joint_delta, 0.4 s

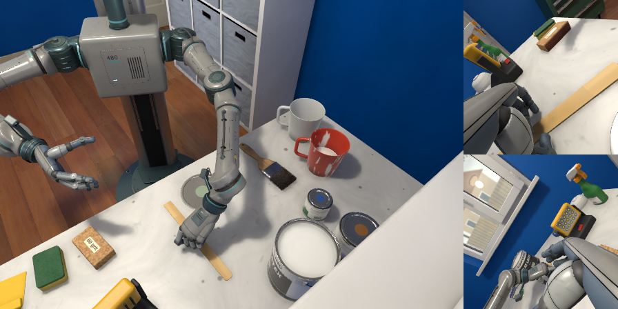R joints 83 66 100 107 132 23 -134, 585 -69 235, -4 100 0, 97 4 -25, 93, tips 15 -10 122, 21 103 119, 5 105 123, -13 105 120, -28 102 98. L joints 91 23 76 36 -28 -71 -40, 721 157 5, 1 0 -100, -49 87 0, 19, tips 17 -22 105, 17 -74 106, 6 -37 87, -8 -32 79, -18 -33 71. Torso joints 621. Camera 1125 161 815, -64 15 -75, 20 98 2

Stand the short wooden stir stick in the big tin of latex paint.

Rt500500500i499500500m500500501r500500500 L497499499498500503497501t500500500i500500500m500500500r500500500l500500500
